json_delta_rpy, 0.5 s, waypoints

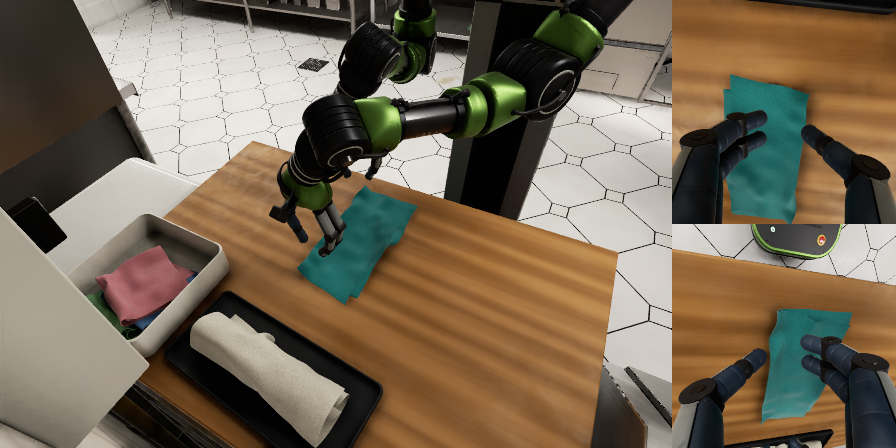R 392 -199 76, 11 23 -97, -22 95 20, 33, tips 0 -26 146, 12 24 146, -12 25 147. L 597 -179 77, 8 7 -99, -6 -100 -8, 33, tips 0 26 145, 12 -25 147, -12 -24 147. Base. Camera 961 115 600, -57 -39 -72, -49 87 -7

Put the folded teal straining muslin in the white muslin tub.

{"right": {"position": {"x": 53.4, "y": -5.6, "z": 14.7}, "rotation": {"roll": -8.7, "pitch": -2.0, "yaw": 33.7}, "grip": 0.31, "thumb": {"thumb_x": 0.0, "thumb_y": -4.0, "thumb_z": 0.1}, "index": {"index_x": 0.0, "index_y": 3.5, "index_z": 0.0}, "middle": {"middle_x": 0.0, "middle_y": 4.7, "middle_z": 0.1}}, "left": {"position": {"x": -55.2, "y": 51.2, "z": 14.7}, "rotation": {"roll": -6.6, "pitch": 3.3, "yaw": 20.7}, "grip": 0.32, "thumb": {"thumb_x": 0.0, "thumb_y": 3.9, "thumb_z": 0.0}, "index": {"index_x": 0.0, "index_y": -3.6, "index_z": 0.1}, "middle": {"middle_x": 0.0, "middle_y": -3.9, "middle_z": 0.1}}, "base": {"forward": 0.0, "left": -0.1, "turn_left": 0.0}}
